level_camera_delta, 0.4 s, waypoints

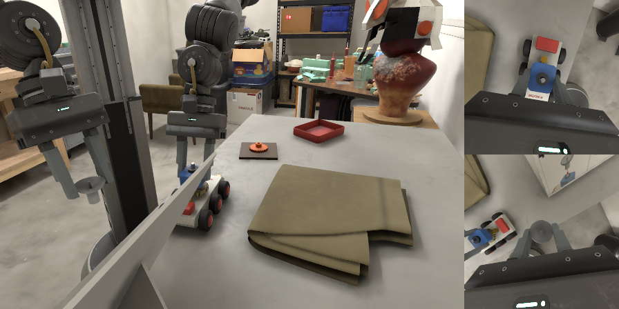R -215 214 373, 28 94 -22, -62 0 -79, 42. L -85 285 526, -10 93 -34, -96 0 29, 43. Base. Camera 373, -1 42 91, 100 3 0

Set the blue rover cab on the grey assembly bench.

R500500500500500500490 L500469500500500500490 B500500500
